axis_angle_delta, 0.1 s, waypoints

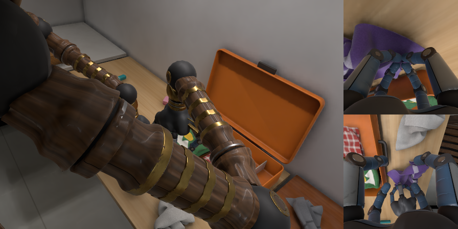R 523 -87 208, 0 0 -100, -70 72 0, 89, tips 0 -54 179, 54 0 179, 0 54 179, -54 0 179. L 528 122 28, 15 -10 -98, -15 98 -12, 10, tips 0 15 174, 12 3 173, 1 -14 174, -14 1 174. Base. Camera 69 -548 850, 54 58 -61, 77 -63 8

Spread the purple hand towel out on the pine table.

right position: 0.0 0.0 0.1; rotation: 0.86 0.47 -0.21 0.8; gripper: 8.9; thumb: 0.0 0.0 0.0; index: 0.0 0.0 0.0; middle: 0.0 0.0 0.0; ring: 0.0 0.0 0.0
left position: 0.0 0.0 0.1; gripper: 0.0; thumb: 0.0 -1.3 -0.8; index: -1.9 -0.3 -1.3; middle: -0.1 2.2 -1.4; ring: 2.3 -0.1 -1.5
base: 0.0 -0.1 0.0
